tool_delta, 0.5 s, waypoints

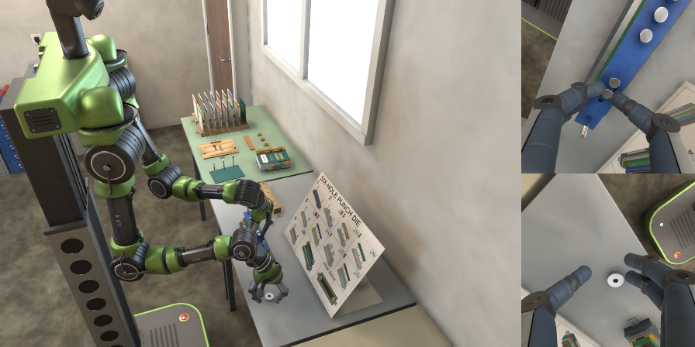R -1 1043 803, 0 100 0, -97 0 23, 38, tips 0 -28 145, 12 27 146, -12 27 146. L -25 1022 1069, -7 100 -2, 71 6 70, 16, tips 0 11 145, 12 -12 145, -12 -32 147. Base. Camera 1935, -1 57 82, 100 2 0

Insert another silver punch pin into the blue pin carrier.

R500500500500500500501t500500500i500500500m500500500 L500500497500500500506t500504500i500496500m500496500 B500500500
